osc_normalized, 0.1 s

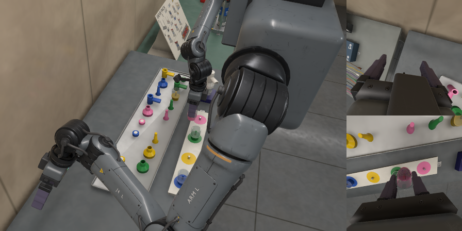R 189 -277 133, 0 0 -100, -1 -100 0, 41. L 502 298 221, 33 35 -88, 16 -94 -31, 94. Base. Camera 101 701 1010, 12 -72 -68, -96 -25 9

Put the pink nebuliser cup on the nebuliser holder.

[-0.053, -0.129, -0.044, -0.001, 0.001, 0.006, 0.34, 0.000, 0.000, 0.000, 0.000, 0.000, 0.000, -1.00, 0.000, 0.000, 0.000]
